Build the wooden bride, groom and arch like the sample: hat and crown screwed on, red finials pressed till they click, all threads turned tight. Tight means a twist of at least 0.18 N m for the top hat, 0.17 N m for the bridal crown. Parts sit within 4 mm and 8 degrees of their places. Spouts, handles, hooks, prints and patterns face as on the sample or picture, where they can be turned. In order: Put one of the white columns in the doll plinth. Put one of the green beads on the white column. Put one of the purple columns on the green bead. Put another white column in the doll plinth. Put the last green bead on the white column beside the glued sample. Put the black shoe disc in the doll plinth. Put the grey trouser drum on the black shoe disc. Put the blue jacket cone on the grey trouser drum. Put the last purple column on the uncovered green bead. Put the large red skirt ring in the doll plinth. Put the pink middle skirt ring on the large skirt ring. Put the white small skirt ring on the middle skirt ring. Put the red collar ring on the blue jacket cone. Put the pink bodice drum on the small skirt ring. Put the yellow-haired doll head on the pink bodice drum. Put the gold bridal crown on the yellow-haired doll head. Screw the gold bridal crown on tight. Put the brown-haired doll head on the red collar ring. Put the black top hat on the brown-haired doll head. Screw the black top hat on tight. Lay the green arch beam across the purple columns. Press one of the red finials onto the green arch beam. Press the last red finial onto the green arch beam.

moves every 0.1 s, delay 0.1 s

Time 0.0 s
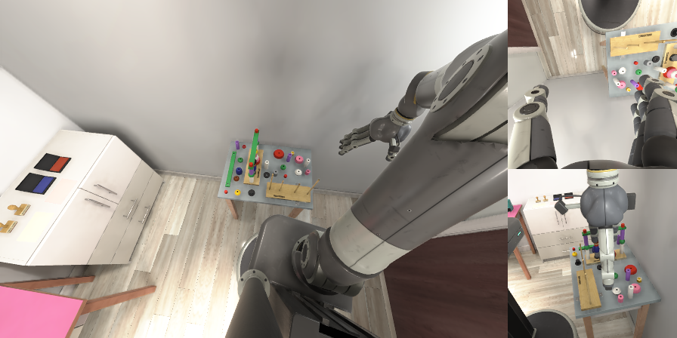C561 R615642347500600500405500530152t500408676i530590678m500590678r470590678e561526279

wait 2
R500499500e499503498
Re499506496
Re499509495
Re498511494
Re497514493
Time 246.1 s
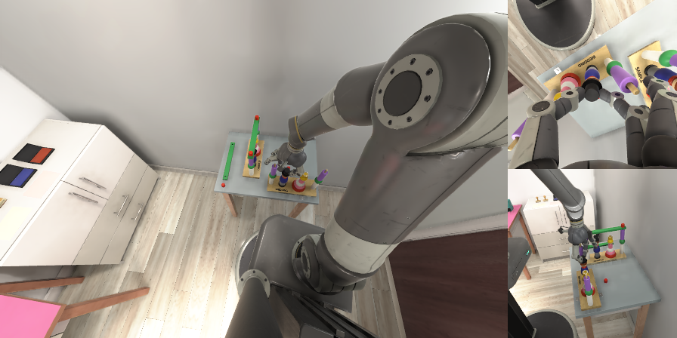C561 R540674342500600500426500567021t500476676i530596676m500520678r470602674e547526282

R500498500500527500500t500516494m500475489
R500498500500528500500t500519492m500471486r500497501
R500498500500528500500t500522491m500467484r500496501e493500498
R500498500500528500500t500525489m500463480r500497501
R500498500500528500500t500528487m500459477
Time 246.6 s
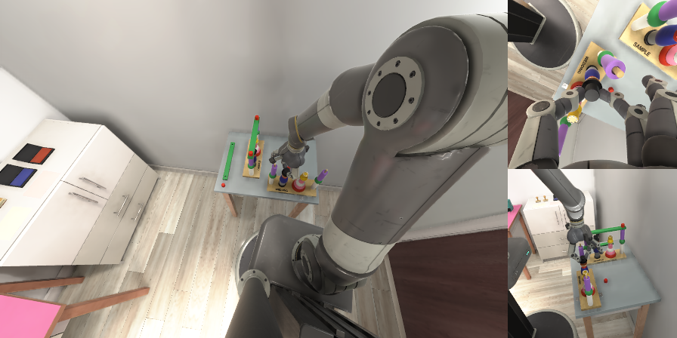C561 R540673342500600500470500595021t500476675i530594676m500520677r470595676e544526282

R500498500500528500500t500529486m500458475
R500498500500528500500t500527488m500461478r500499501
R499498500500528500500t500527487m500460477
R499498500500528500500t500529487m500458476
R499498500500528500500
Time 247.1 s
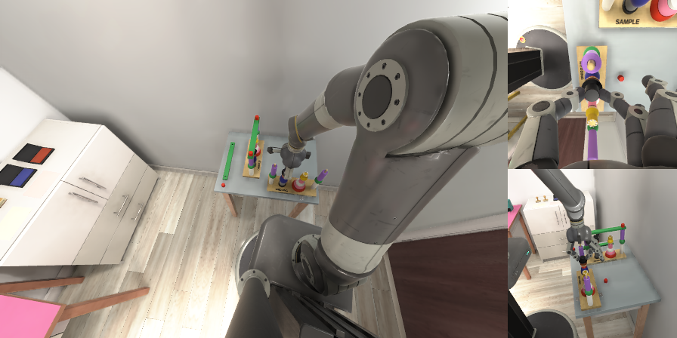C561 R540674342500600500524500597020t500476675i530594676m500520677r470594677e542526282

R500500500500498500500
R499500500500485500500
hold
hold
hold
R499499500500504500500
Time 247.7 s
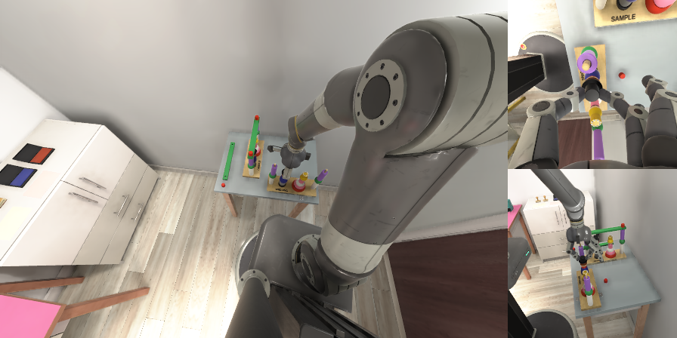C561 R541674342500600500527500596020t500477675i530594676m500520677r470594677e542526282

R499499500500508501500
R499499500500509501500
R499499500500510500500
R499499500500510500500
R499499500500510500500
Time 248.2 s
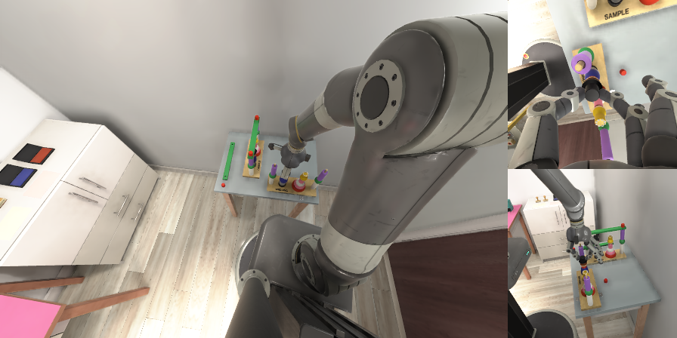C561 R541674342500600500541500591019t500477675i530594676m500520677r470594677e541526282

R499499500
hold
hold
Rt500515494m500477490
Rt500501500m500499500
Rt500498500m500501500
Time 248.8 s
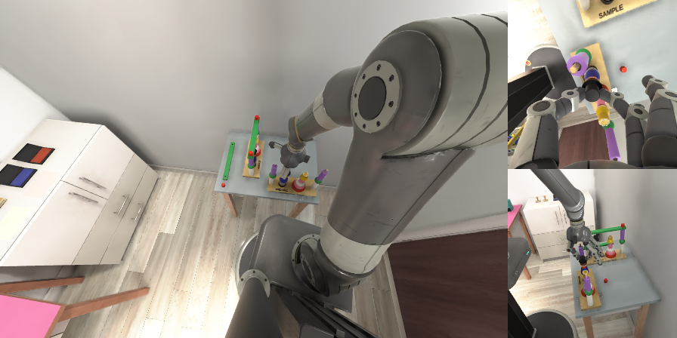C561 R540674342500600500548500588020t500477675i530594676m500520677r470594677e541526282

Rt500497500m500502500
Rt500496500m500503500
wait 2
Ri500513494m500502500r500513493
Ri500517491m500502500r500517491
Ri500517490r500521487
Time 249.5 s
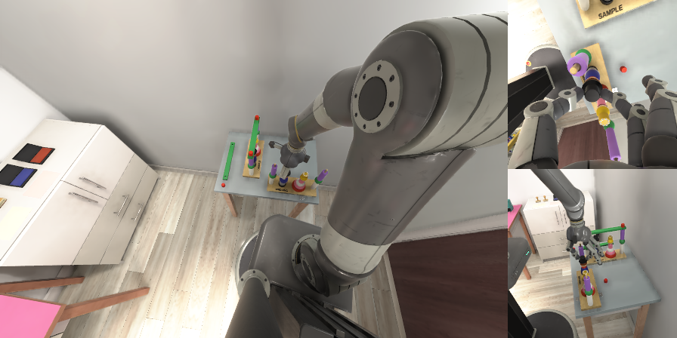C561 R540673342500600500549500587029t500472676i530596675m500525678r470596676e541526282

Rt500499500i500516489r500516489
Ri500514489r500514489
Ri500511491r500510492
hold
Ri500504497
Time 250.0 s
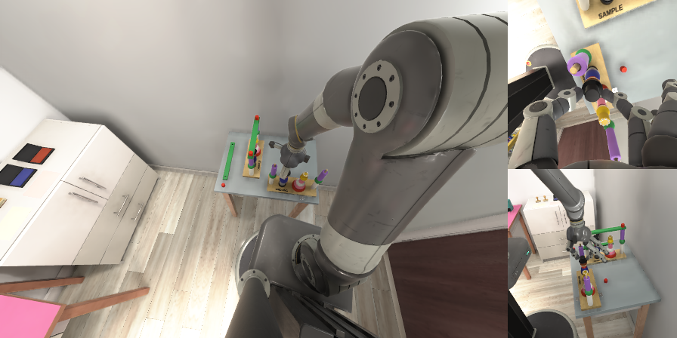C561 R540673342500600500549500587032t500471676i530621660m500526678r470621660e541526282

R500501500r500502499
hold
hold
hold
R500499500500497500500
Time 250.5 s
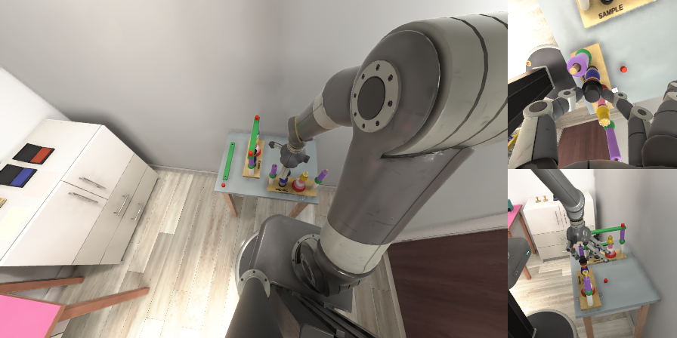C561 R540674342500600500549500587032t500471676i530625657m500526678r470625657e541526282

R500500500500493500500
R500500500500490500500
R500500500500489500500
R500500500500489500500
R500500500500489500500
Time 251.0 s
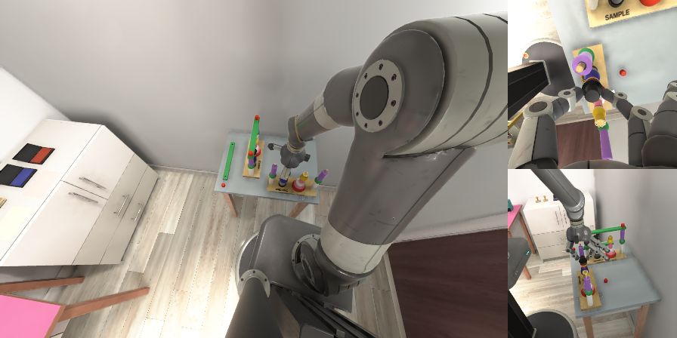C561 R540674342500600500536500593032t500471676i530625657m500526678r470625657e542526282

hold
R501499500500498500500
hold
R500500500
hold
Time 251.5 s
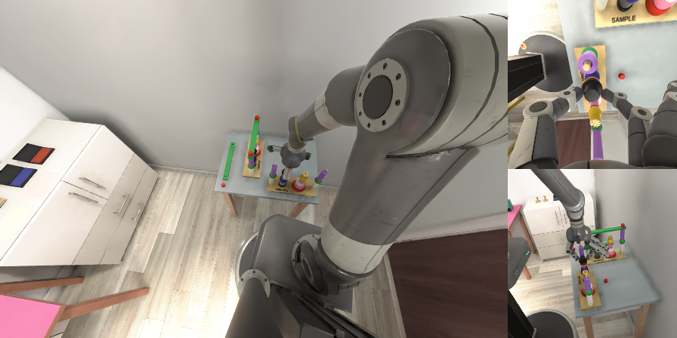C561 R540674342500600500526500596032t500471676i530625657m500526678r470625657e542526282

hold
Rt500504500m500496500
Rt500505500m500495500
hold
Rt500505500m500495500
Rt500505499m500493498
Rt500516494i500496503m500475490r500496503
Rt500526488i500493506m500461479r500493506
Rt500530486i500493506m500456475r500493506
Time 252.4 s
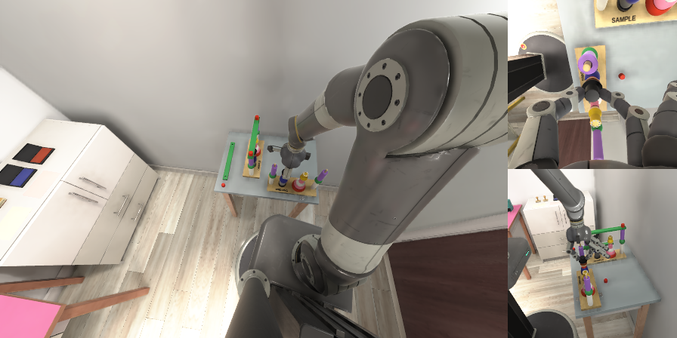C561 R540674342500600500526500596022t500476676i530624657m500521678r470624658e542526282

Rt500530486i500492506m500456475r500492506
Ri500492506r500492506
R500499500i500492506r500492506
Ri500492505r500492505
Ri500492505r500492505
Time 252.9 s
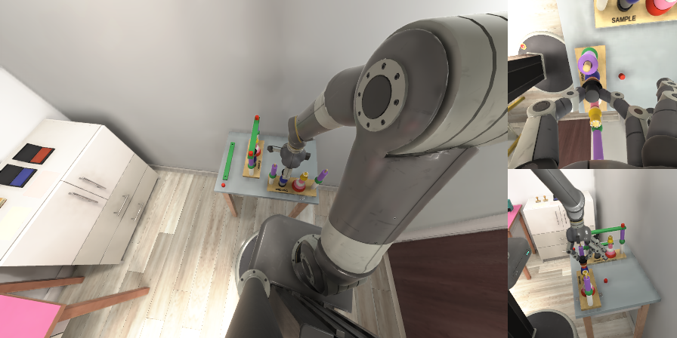C561 R540674342500600500526500596020t500477675i530613667m500520677r470613667e542526282

Ri500492505r500492505
Ri500492505r500492505
hold
R500498500
hold
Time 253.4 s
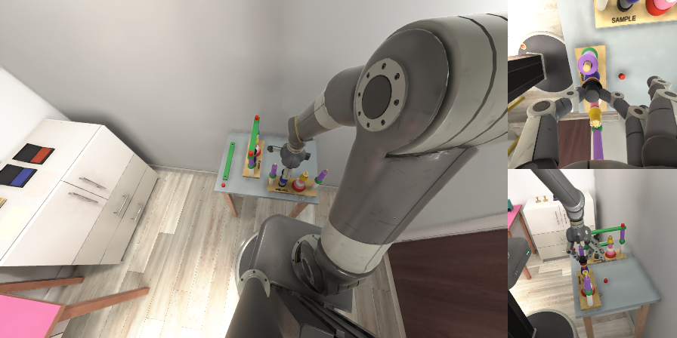C561 R540674342500600500526500596020t500477675i530601674m500520677r470601674e542526282

hold
R500498500500505500500
R500498500500509500500
R500498500500510500500
R500498500500511500500
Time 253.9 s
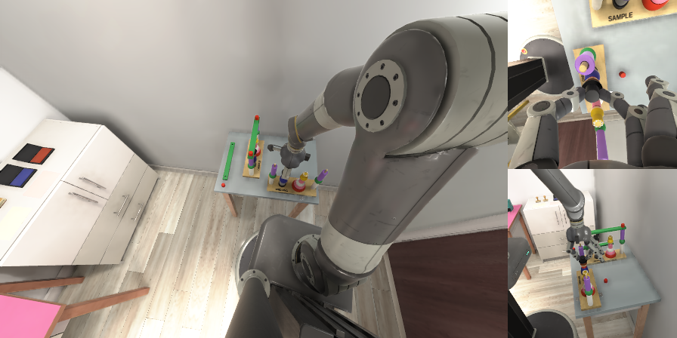C561 R540674342500600500534500594020t500477675i530600675m500520677r470599675e542526282

R500498500500511500500
R500498500500511500500
R500498500500511500500
R500498500499510500500
R500498500499507500500
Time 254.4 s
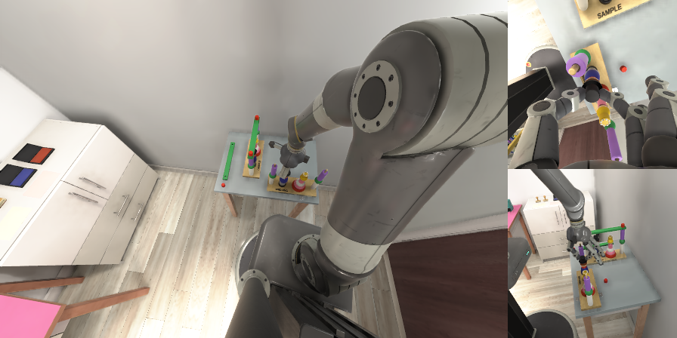C561 R540674342500600500552500586019t500477675i530600675m500520677r470599675e541526282

R500498499500503500500
hold
hold
Rt500515494m500476490
Rt500499500m500499500
Rt500498500m500501500
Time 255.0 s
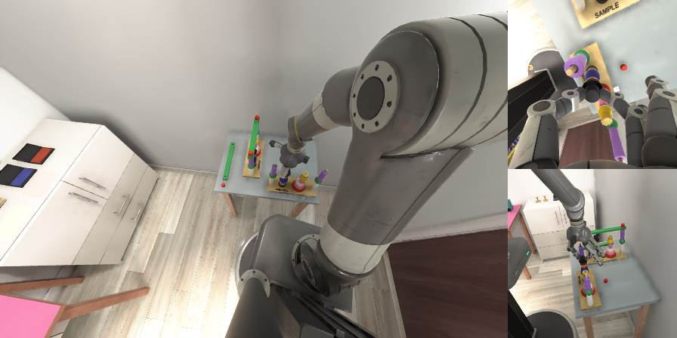C561 R540674342500600500554500584020t500477675i530600675m500520678r470599675e541526282

R500499500t500497500m500502500
Rt500497500m500503500
Rt500497500
hold
Ri500512493m500502500r500512492
Rt500499500i500515491r500518488
Ri500514491r500519487
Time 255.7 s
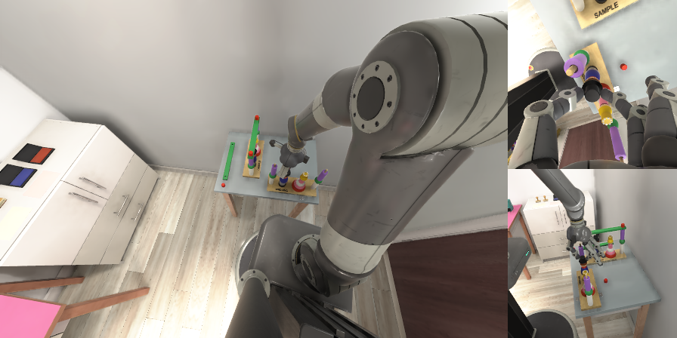C561 R540673342500600500555500583029t500472676i530601674m500525678r470601674e541526282

Rt500499500i500509493m500501500r500515489
Ri500506495r500509493
Ri500506495r500506495
Ri500505496
Ri500506495
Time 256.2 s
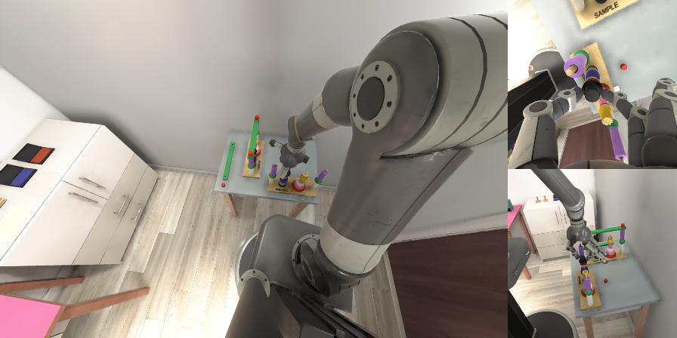C561 R540673342500600500555500583032t500471676i530615665m500526678r470623658e541526282

hold
Ri500505496
Ri500505496
R500501500i500505496
Ri500505496
Ri500505496
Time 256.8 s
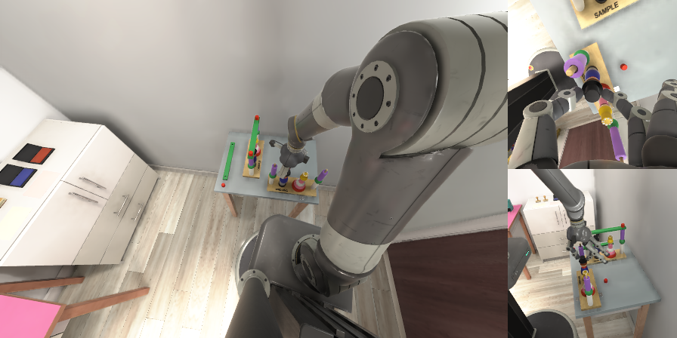C561 R540674342500600500555500583032t500471676i530621661m500527678r470624658e541526282

hold
R500499499
R500495500
R500490500
R500489500
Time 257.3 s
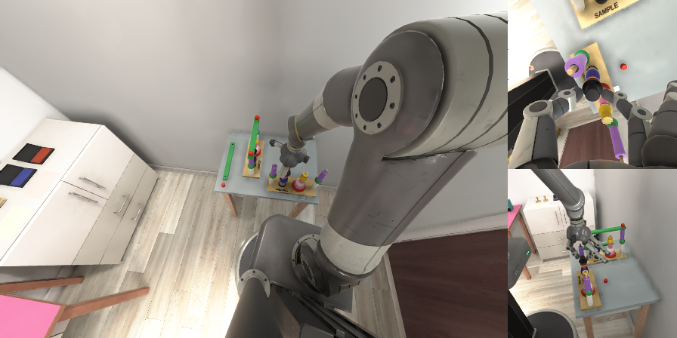C561 R540672342500600500555500583032t500471676i530625657m500527678r470624658e541526281

R501491500
hold
R500499500
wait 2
Rt500497502m500504501
Rt500481506m500519505
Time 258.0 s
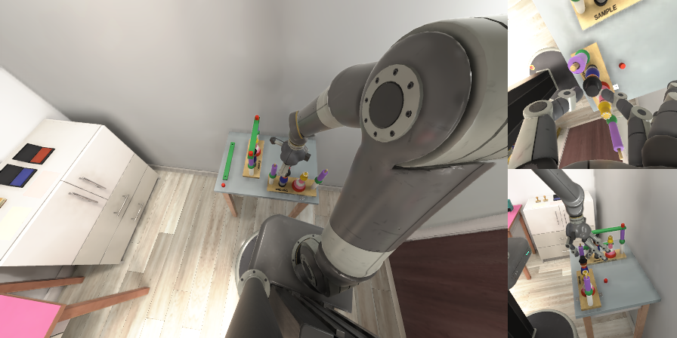C561 R540669342500600500555500583032t500471676i530625657m500527678r470624658e542525278

Rt500458506m500541505
Rt500445500m500554500
Rt500454496m500547495
hold
Rt500484495
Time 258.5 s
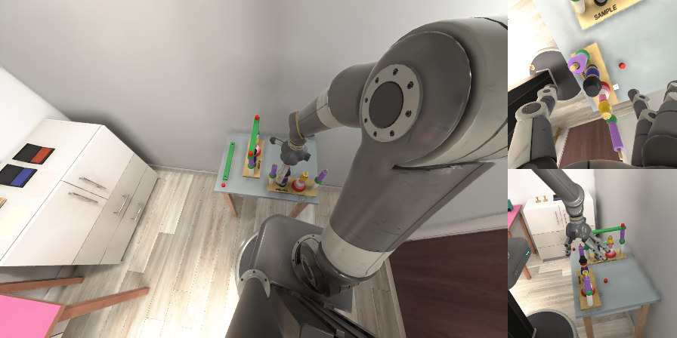C561 R540669342500600500555500583142t500419680i530625657m500584681r470624658e542525278

Rt500490497
Rt500494498
R500496500t500506499m500492500
R500488500t500512500m500488500
R494479498500497500500
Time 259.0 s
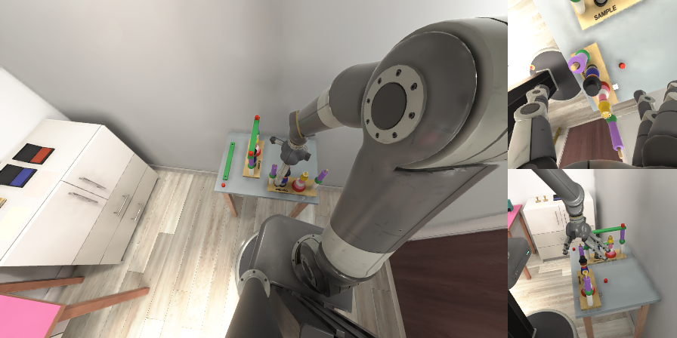C561 R540668342500600500555500583151t500411677i530625657m500586679r470624658e542524277

R484471495500492500500t500509499m500490499
R475473492500487500500t500508499m500490499
R469484492500483500500t500508499m500489499
R466493493499482500500t500507500m500489500
R466495495499482500500t500507500m500488500
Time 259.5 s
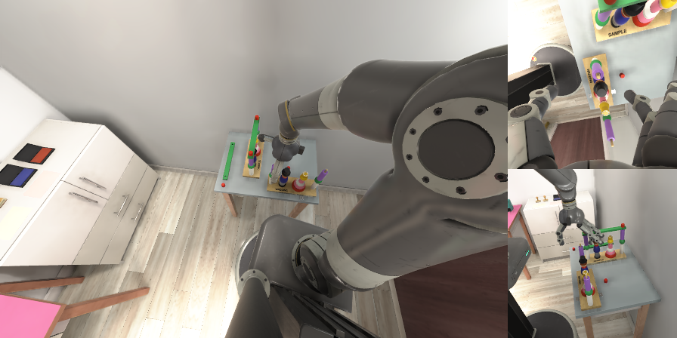C561 R528656339500600501535499594120t500425676i530625657m500568678r470624657e544522266

R467495496500482500500t500507500m500487500
R469495497500482501500t500508500m500488500
R470495499499482501500t500508500m500488500
R471496502499482500500t500509500m500488496
R471498503500481500500t500509500m500488491
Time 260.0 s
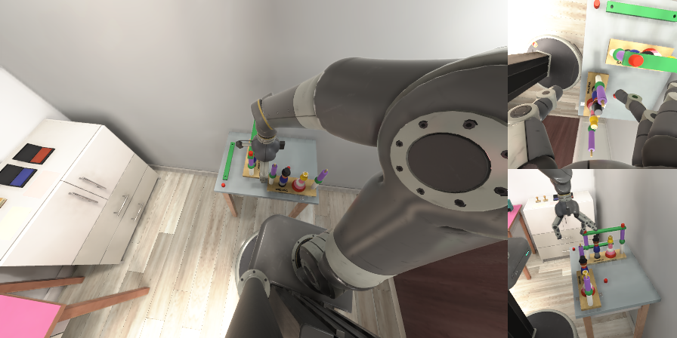C561 R510653337500600500500500600093t500435676i530625657m500551678r470624657e541522266

R472501504500482501500t500510500m500487485
R474504506500482501500t500510500m500488486
R475508508500482500500t500510500m500489491
R475511510500482500500t500509497m500490496
R476514512500482501500t500511490
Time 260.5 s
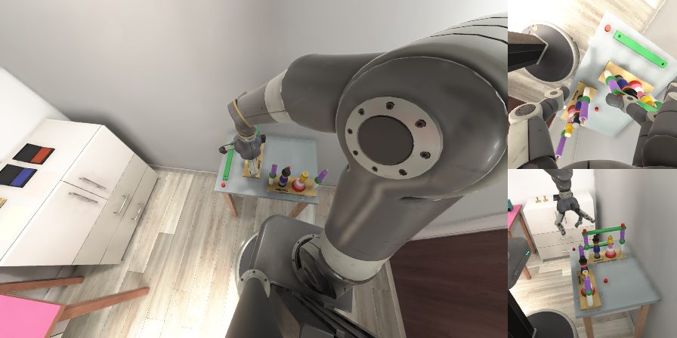C561 R495656341501600499465501594060t500448676i530625657m500531661r470624657e535524273

R478515513500482501500t500512486
R479516515501482501500t500512484
R479516517501482501500t500511489e483512521
R480516518500482500500t500509494
R480516520500482500500t500507499
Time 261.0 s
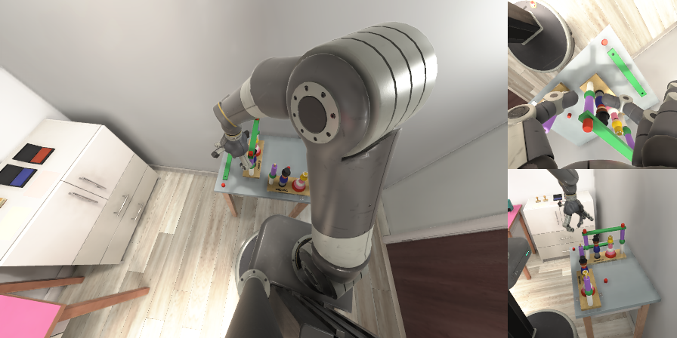C561 R483664349500600499434501576037t500466658i530625657m500526660r470624657e526530286

R482516522501482501500t500505501
R483516523501482501500t500499502i500498502m500492497r500499501
R484516524501482500500t500502500i500500499m500499500r500500499
R485519526501482500500
R486524527500483501500r500501499
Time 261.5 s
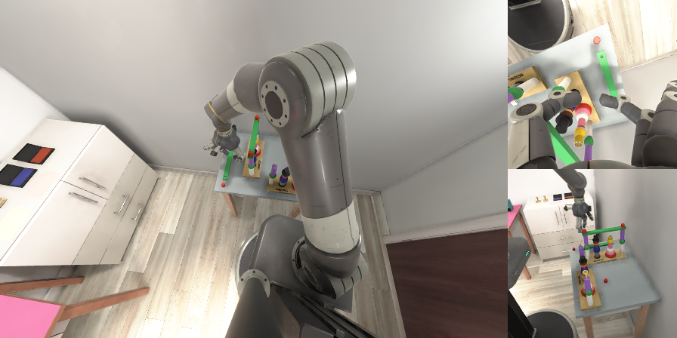C561 R473674362501600500412501548028t500470658i530623658m500522659r470623659e519540300

R488532526500485501500i500504496r500505496
R491542523501487501500i500505496m500501500r500505496
R492547521501488500500r500503497
R493548520501489500500
R494544519501490501500i500501499
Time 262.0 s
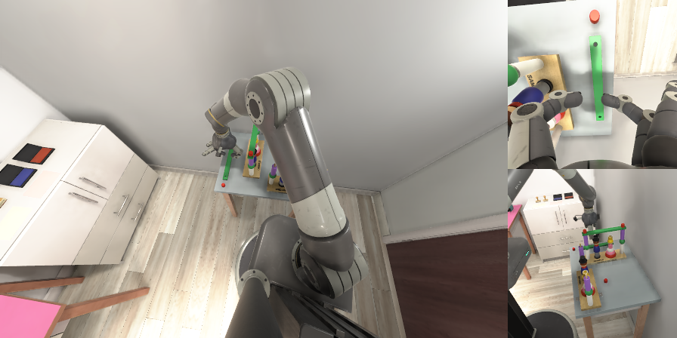C561 R467695375501600499402501522029t500472658i530624657m500525660r470624658e513557317

R495538517501491501500r500503497
R497529512501494501500
R499519506501497501500
R500510502
hold
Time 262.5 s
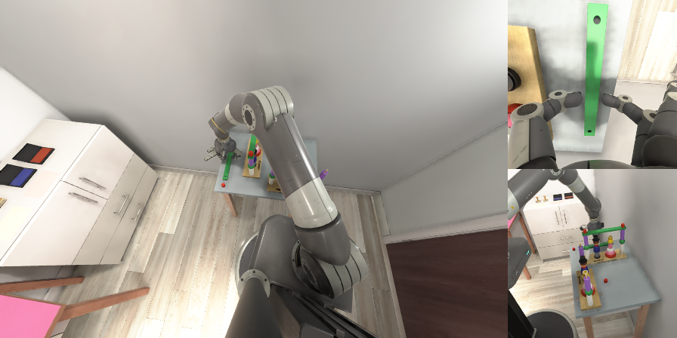C561 R465712382500600499401500510030t500472658i530625657m500525660r470622659e510574327

hold
hold
R500500500
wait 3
R500504500
R500509500t500504500m500496500r500502498
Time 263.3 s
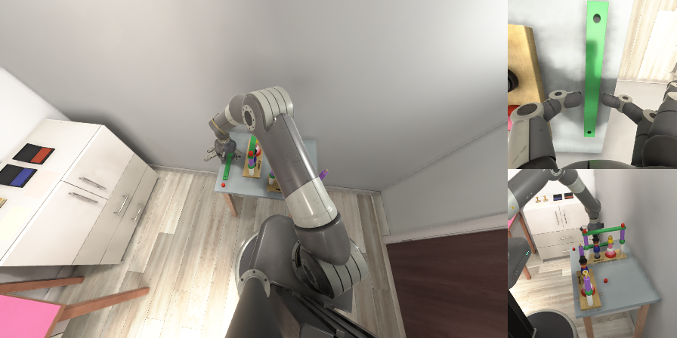C561 R465713382500600500401500510030t500472658i530625657m500525660r470623659e510574327

R500510500t500505500m500495500
R500508500t500505500m500495500
Rt500504500m500495500
R500501500t500503500m500495500
Rt500500499i500499501m500496498
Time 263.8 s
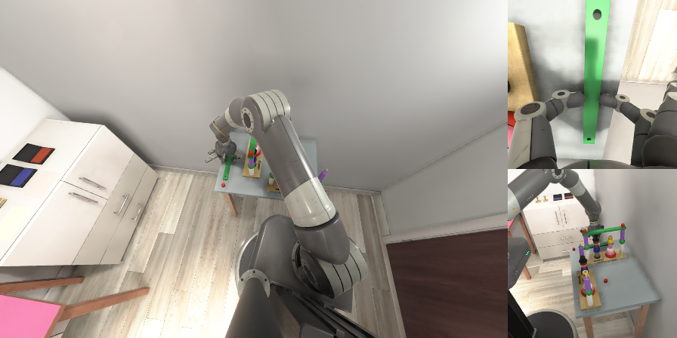C561 R465717382500600500401500510021t500476658i530625657m500521660r470622660e509577328

Rt500501498i500497503m500495497r500501499
Rt500503498i500496503m500494497r500499500
hold
Ri500498502
Ri500496503r500503498
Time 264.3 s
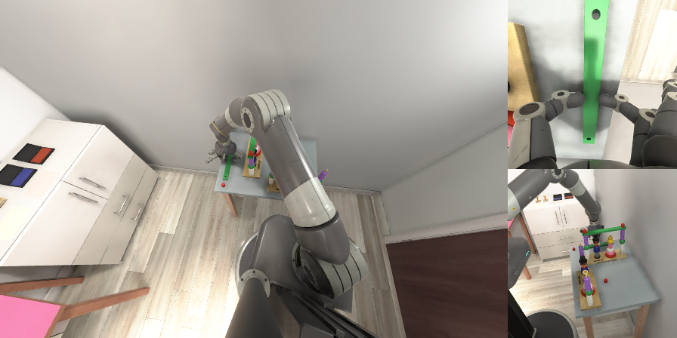C561 R465717382500600500401500510020t500476657i530620661m500519659r470616664e509577328

R500500500
R500499500
R500498500
R500492500
R500484500t500504498i500499501m500494498r500501499
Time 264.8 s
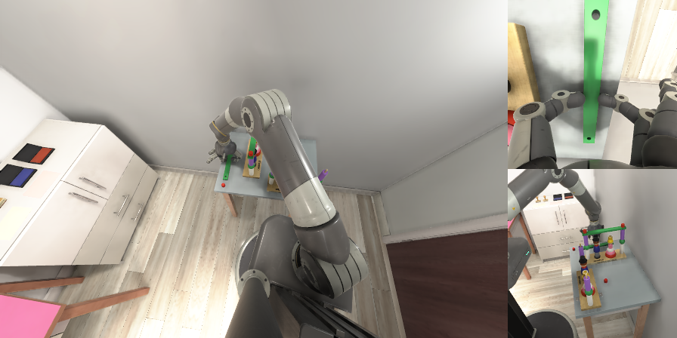C561 R465716382500600500401500510019t500476658i530616664m500519660r470618663e509577328

R501472500t500505498i500497502m500493497
R502462499m500492497r500499500
R501453499t500506497i500496503m500491496
R502449499500501499500
R505448498500503499500t500507497i500497502m500489495r500503498
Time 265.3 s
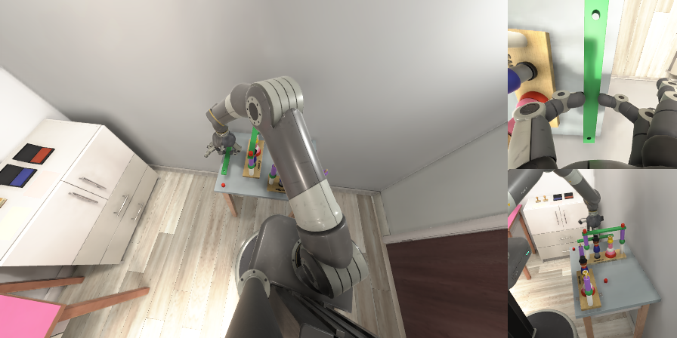C561 R465696381500600500401500510019t500476658i530613666m500519660r470613667e513565323

R508449496499505500500i500497502r500504497
R516452492499508500500t500508496i500496502m500488494r500503498
R523455490499511500500
R526457488499513500500t500509496i500497502m500486493
R528460487499515499500i500497502m500485493r500499500
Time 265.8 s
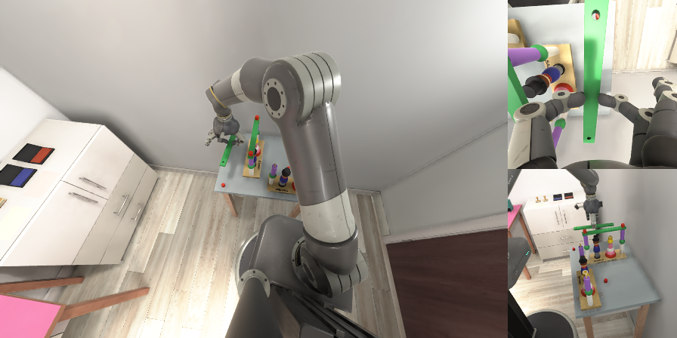C561 R473669378500600501403499525019t500476658i530608669m500519660r470615666e521548311

R531471485499516499500t500510495i500497502m500485492
R534482484499518500500t500511495i500496502m500484492r500499501
R536487484499518500500t500511494m500483491r500494504
R536488484499518499500t500512494i500497502r500493505
R535491484500518499500i500497502m500482490r500496503
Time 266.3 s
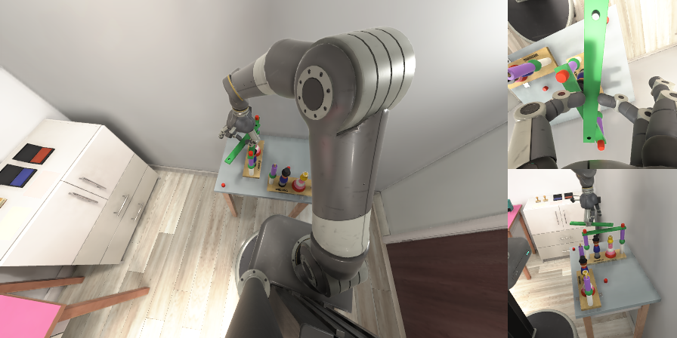C561 R491656369500600500416500554019t500476658i530604672m500519661r470611668e531535297

R535495484500518500500t500513493i500496502m500481489r500497502
R535496484499518500500
R535497484499518500500i500497502m500480489r500499500
R535497484499518499500t500514492i500497501m500479488r500499500
R535497483499518499500i500497502r500497501
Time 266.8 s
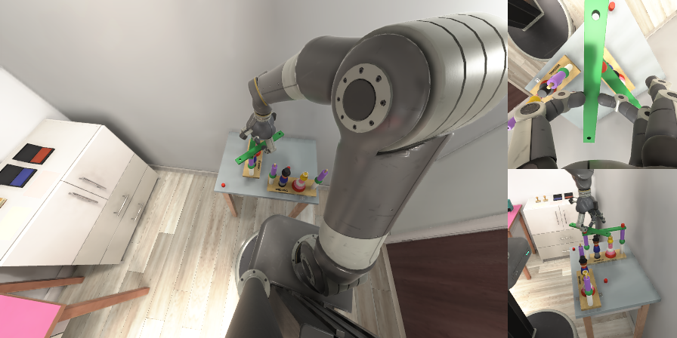C561 R511654360500600500440500580019t500476659i530599674m500519661r470606671e538528285

R535497484500518500500i500497501r500494503
R535497484500518500500i500498501r500493504
R535497483499517499500i500498501r500493503
R535497483499517499500
R535497484500518500500
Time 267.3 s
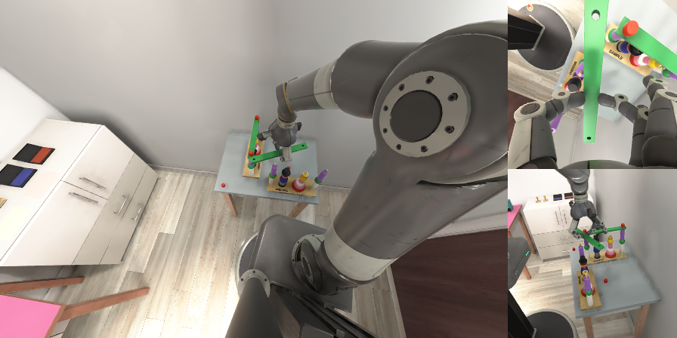C561 R531652351500600500471500596019t500476659i530596676m500519661r470598675e544524274

R535497484500518500500i500499500r500498501
R535497484500518499500
R533499485499517499500
R527508487499514500500
R519517491500510500500
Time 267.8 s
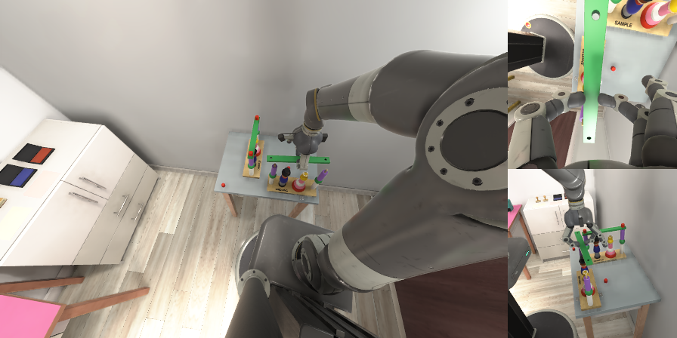C561 R550651343500600500505500600019t500476658i530594676m500519661r470595676e548521265

R511517495500505499500
R503513498
R500507500
hold
hold
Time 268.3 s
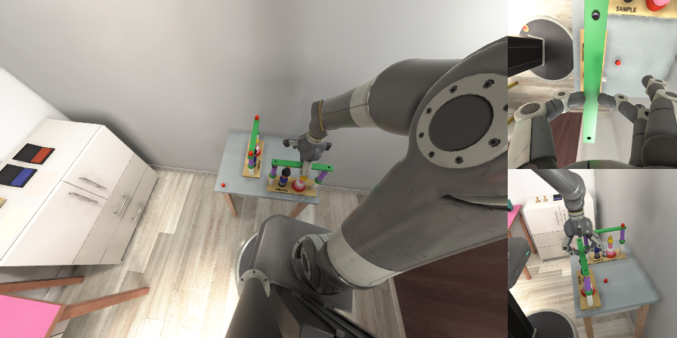C561 R554658341500600500512500599019t500476659i530594676m500519661r470595676e549522268

hold
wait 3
R500501500
R500504500501500501500
R500506500
R500507500
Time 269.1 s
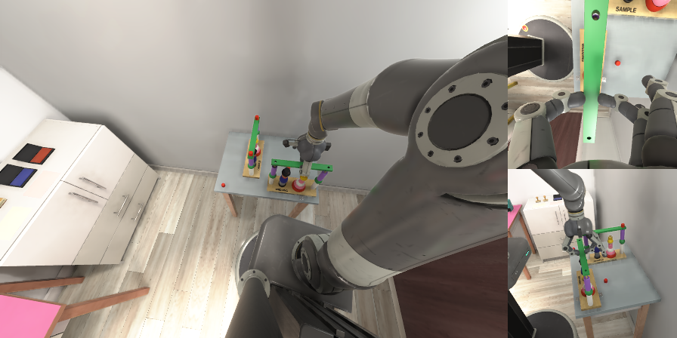C561 R554659341500600501512500599019t500476659i530594676m500519661r470595676e549522269

R500511500
R500514500t500511494m500484491
R501512500t500504498m500494497
R501508500t500499500m500501500
R500504500t500498500m500502500
